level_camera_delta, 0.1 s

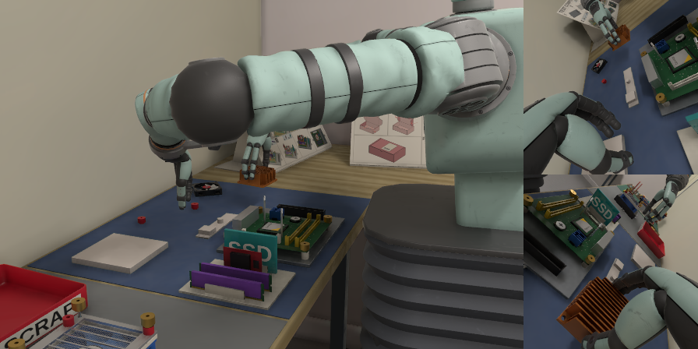R -9 362 1305, 0 100 0, -46 0 -89, 65, tips 14 8 104, 20 87 105, 5 85 105. L -142 319 962, 0 100 0, 6 0 -100, 28, tips 13 -19 105, 20 -60 106, 6 -59 105. Base. Camera 449, 0 27 96, 100 0 0

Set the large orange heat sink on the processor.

R502497488500478500485t500520497i499490502m500492501 L500500500500500500501t500501500i500500500m500500500 B500500500
